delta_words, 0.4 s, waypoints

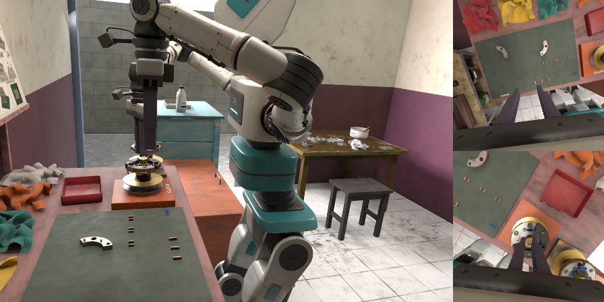R -266 347 1099, 1 100 0, -64 1 77, 17. L -147 191 685, 0 100 0, -19 0 98, 44. Base. Camera 1368, 2 29 96, 100 -7 0

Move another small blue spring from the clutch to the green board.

R left 27 down 12 away 34 cw 8 L right 0 tipaway 0 B500500500
